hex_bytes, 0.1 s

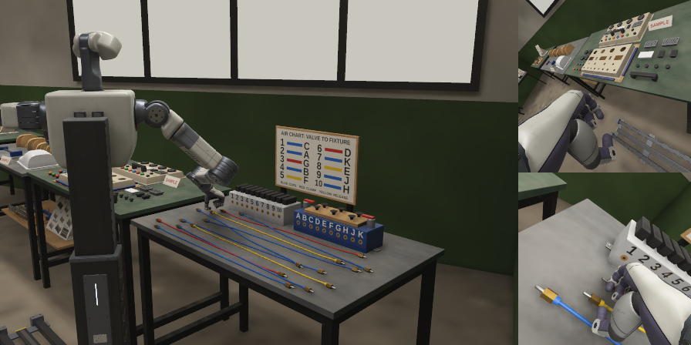R -223 707 2246, -7 100 7, 73 0 68, 16, tips 17 25 107, 17 69 108, 6 44 74, -10 40 66, -22 39 59. L -925 412 2175, 0 100 0, 15 0 -99, 15, tips 17 -25 106, 17 -68 107, 6 -44 74, -10 -40 66, -21 -39 60. Base. Camera 728, 0 22 97, 100 0 0

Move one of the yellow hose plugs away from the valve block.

7FC803867800800800D55800800800800800800800800800800800800800800800800800800800800800D50800800800800800800800800800800800800800800800800800800
